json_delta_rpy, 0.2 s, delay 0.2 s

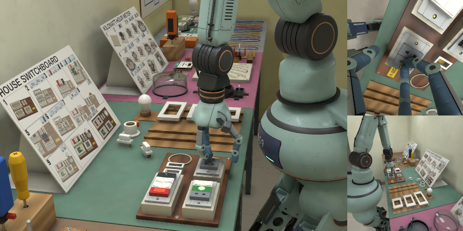R 256 91 65, 2 0 -100, 91 -42 2, 36, tips 0 -59 147, 7 4 146, -9 4 145. Base. Camera 547 1079 611, -18 -90 -39, -98 21 -3

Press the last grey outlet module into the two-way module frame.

{"arm": {"position": {"x": 0.7, "y": 0.2, "z": 14.3}, "grip": 0.27, "index": {"index_x": -1.5, "index_y": -3.3, "index_z": -3.6}, "middle": {"middle_x": -0.2, "middle_y": -4.4, "middle_z": -2.7}}}
